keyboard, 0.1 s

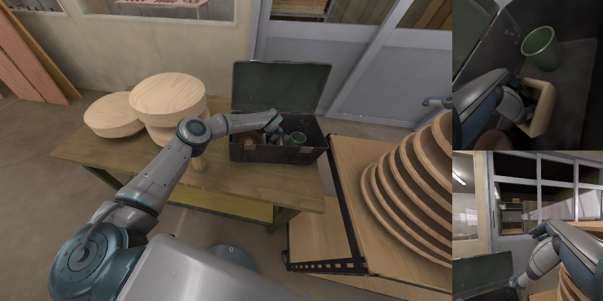R 384 114 250, -25 51 82, 63 -56 54, 93, tips 15 -10 122, 21 103 119, 4 105 123, -13 105 119, -28 102 98. L 243 601 523, -8 99 -8, -67 -11 -74, 4, tips 15 -30 121, 15 -65 123, 7 -33 70, -7 -29 64, -18 -31 57. Camera 643, 0 79 62, 100 0 0

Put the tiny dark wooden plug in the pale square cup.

L> r6 i1 q1 l1
